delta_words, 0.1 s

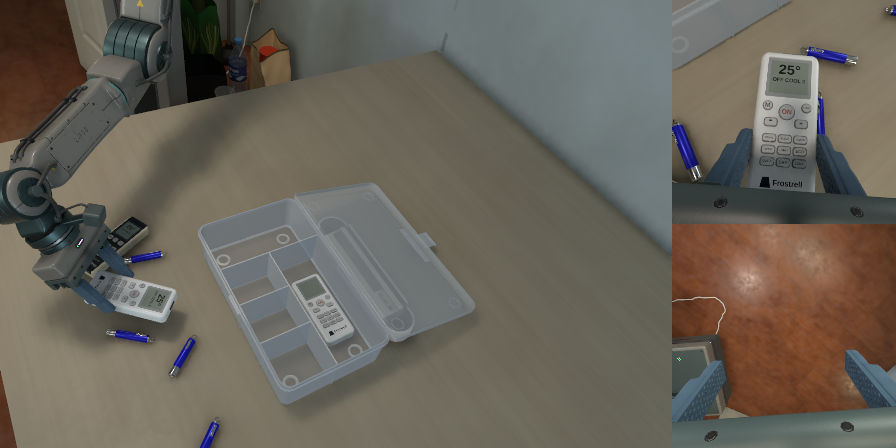R -1254 483 912, 0 100 0, -97 0 25, 110. L -249 751 486, 52 85 -10, -19 0 -98, 56. Camera 1566, 10 74 66, 99 -14 0

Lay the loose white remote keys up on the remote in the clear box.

R right 1 tipaway 0 L right 63 up 30 away 10 tipaway 1 cw 9 tipleft 1 close 14
